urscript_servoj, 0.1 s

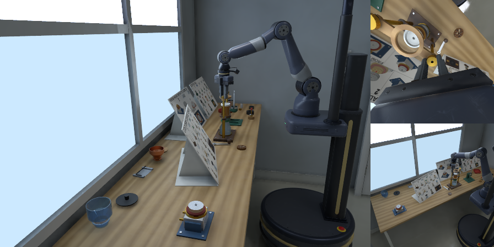R joints -18 35 72 0 72 -35, 534 156 1061, 0 0 -100, -80 61 0, 24. Torso joints 545. Base. Camera 298 1743 1420, 27 -91 -31, -96 -28 -4
servoj([-0.3159, 0.6141, 1.2628, 0.0022, 1.2585, -0.6054])
rq_move(198)
set_torso([0.545])
set_base([0.000, 0.000, 0.0000])

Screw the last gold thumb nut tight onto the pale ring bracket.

servoj([-0.3138, 0.6155, 1.2630, 0.0071, 1.2618, -0.1200])
rq_move(255)
